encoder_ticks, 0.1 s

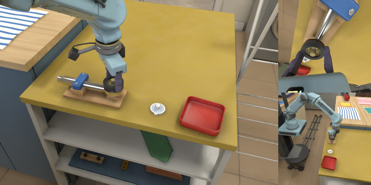R joints 27 46 8 76 -25 68 11, 628 -236 71, 0 0 -100, 74 67 0, 57. Torso joints 457. Base. Camera 103 -461 515, 72 19 -67, 27 -96 2
2354,2576,2137,2911,1758,2827,2177,57,457,0,0,2048

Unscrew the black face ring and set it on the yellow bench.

2397,2560,2211,2956,1703,2812,1899,47,457,0,0,2048
